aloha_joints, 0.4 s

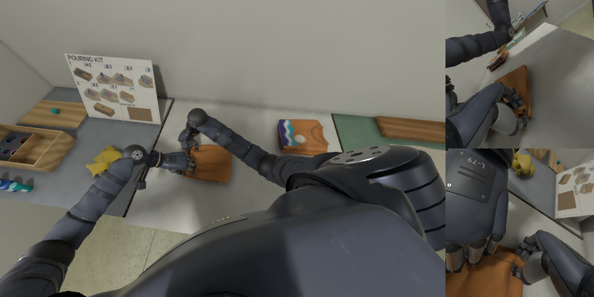R joints 25 9 -34 93 -154 86 169, 496 -50 19, -17 -18 -97, 67 70 -25, 22, tips 15 29 123, 21 66 125, 4 67 125, -13 63 122, -28 64 109. L joints 32 29 -56 95 85 -67 -66, 390 15 19, -6 -18 -98, 29 94 -19, 21, tips 16 -30 124, 21 -66 125, 4 -66 125, -13 -62 122, -28 -64 109. Torso joints 745. Base. Head -25 60. Camera 110 -28 639, 45 -21 -87, -42 -91 0
[0.563, 0.514, -0.984, 1.662, 1.483, -1.171, -1.146, 0.22, 0.016, -0.030, 0.124, 0.021, -0.066, 0.125, 0.004, -0.066, 0.125, -0.013, -0.062, 0.122, -0.028, -0.064, 0.109, 0.432, 0.161, -0.585, 1.619, -2.688, 1.500, 2.958, 0.23, 0.015, 0.029, 0.123, 0.021, 0.066, 0.125, 0.004, 0.067, 0.125, -0.013, 0.063, 0.122, -0.028, 0.064, 0.109, 0.745, 0.000, 0.000, 0.000, -0.437, 1.049]

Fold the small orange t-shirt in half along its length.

[0.539, 0.512, -0.959, 1.637, 1.539, -1.159, -1.211, 0.20, 0.016, -0.031, 0.124, 0.021, -0.066, 0.125, 0.004, -0.065, 0.125, -0.013, -0.061, 0.122, -0.028, -0.064, 0.109, 0.464, 0.145, -0.601, 1.583, -2.695, 1.558, 2.968, 0.19, 0.015, 0.031, 0.124, 0.021, 0.064, 0.125, 0.004, 0.065, 0.125, -0.013, 0.061, 0.122, -0.028, 0.063, 0.109, 0.744, 0.000, 0.000, 0.001, -0.436, 1.049]
